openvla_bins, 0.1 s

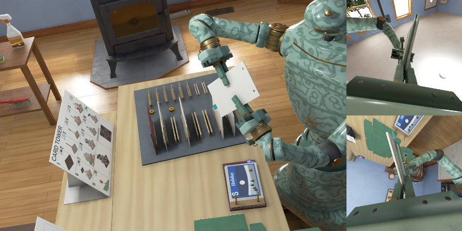R 185 -116 1320, 41 90 -13, 76 -26 60, 6. L 216 -56 1308, -52 -80 31, -76 26 -60, 6. Base. Camera 1257, -16 -72 -67

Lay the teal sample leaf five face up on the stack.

128 128 128 128 129 129 57 128 128 128 128 128 128 0 128 128 128
